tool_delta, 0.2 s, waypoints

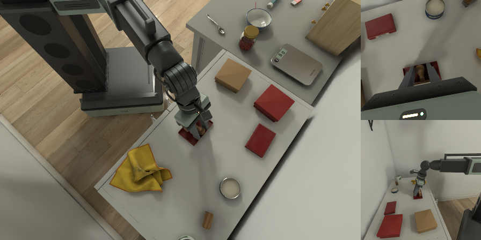R 78 684 211, 28 93 -24, -64 0 -77, 36. Camera 706, 1 94 34, 100 -1 0

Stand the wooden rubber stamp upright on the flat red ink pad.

R500500500500500500496
